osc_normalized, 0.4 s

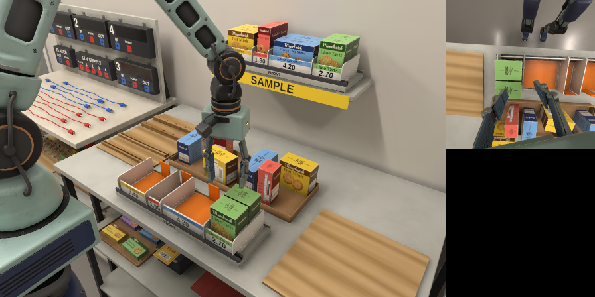R 415 -162 180, 1 -1 -100, -31 95 -1, 68. Base. Camera -111 -559 665, 67 52 -52, 61 -79 -1

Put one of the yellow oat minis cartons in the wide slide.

[0.464, 0.414, -0.028, 0.008, 0.017, 0.695, 0.01, 0.000, 0.000, 0.000]
